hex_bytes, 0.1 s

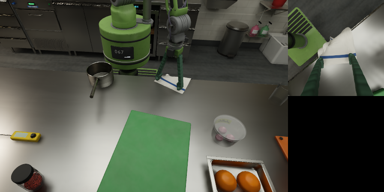R 150 593 699, 0 100 0, 81 0 -59, 116. Camera 611, 1 71 70, 100 -2 0

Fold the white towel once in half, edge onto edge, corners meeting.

8008008008008008002B1
